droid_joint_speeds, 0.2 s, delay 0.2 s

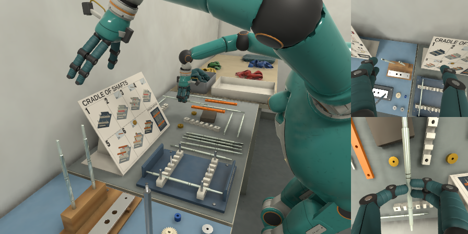R joints 105 55 -93 72 102 -75 -47, 601 -235 90, 1 -1 -100, 10 100 -1, 2, tips 0 -11 128, 12 9 130, -12 9 130. L joints 147 83 -113 80 -78 74 -63, 613 405 410, 51 10 -86, 10 -99 -5, 126, tips 0 75 146, 12 -74 146, -12 -74 146. Torso joints 439. Base. Camera 226 858 554, 33 -84 -43, -93 -37 1

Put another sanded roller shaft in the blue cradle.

[0.00, 0.01, 0.00, 0.01, 0.00, 0.00, 0.00, 1.00, 0.000, 0.000, 0.000, 0.000, 0.000, 0.000, 0.000, 0.000, 0.000, 0.01, 0.00, 0.00, 0.01, -0.01, 0.01, 0.01, 0.00, 0.000, 0.000, 0.000, 0.000, 0.000, 0.000, 0.000, 0.000, 0.000, 0.000, -0.119, 0.151, -0.01]
